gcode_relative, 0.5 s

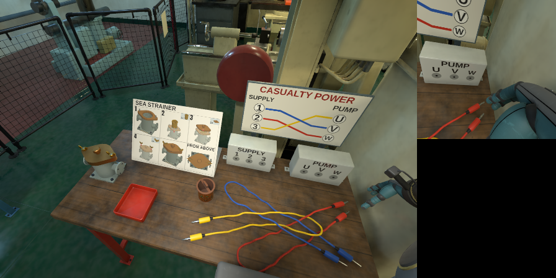R 400 -197 250, 0 42 -91, 79 -55 -25, 81, tips 13 -10 103, 18 89 104, 3 90 105. Base. Camera 19 178 754, 70 17 -70, 24 -97 0

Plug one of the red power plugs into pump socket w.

G91 G1 X47.4 Y-14.4 Z-94.9 A-19.5 B2.6 C42.6 S80.6
